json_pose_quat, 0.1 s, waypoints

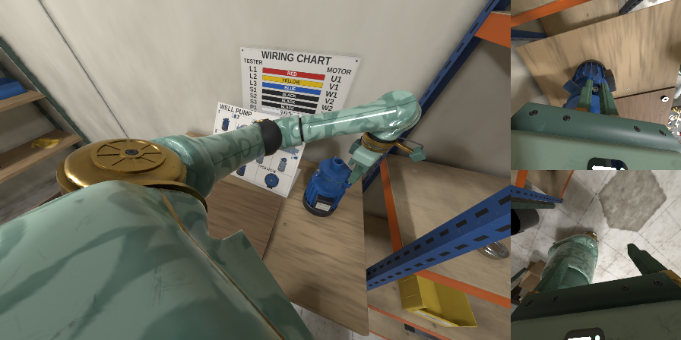R 258 -288 -13, 0 -1 -100, -12 -99 1, 110. L 546 174 212, -1 -1 -100, -99 -11 1, 15. Base. Head 55 46. Camera 104 66 599, 40 57 -72, 82 -57 0
{"right": {"position": [0.258, -0.288, -0.013], "rotation": [0.004, 0.998, -0.059, -0.001], "gripper": 0.110}, "left": {"position": [0.546, 0.174, 0.212], "rotation": [0.005, 0.745, -0.667, -0.001], "gripper": 0.015}, "base": [0.000, 0.000, 0.000], "head": [0.961, 0.803]}

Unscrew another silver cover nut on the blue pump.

{"right": {"rotation": [0.006, 0.998, -0.055, -0.002]}, "left": {"position": [0.546, 0.175, 0.212], "rotation": [0.003, 0.740, -0.673, 0.000], "gripper": 0.000}, "head": [0.949, 0.805]}
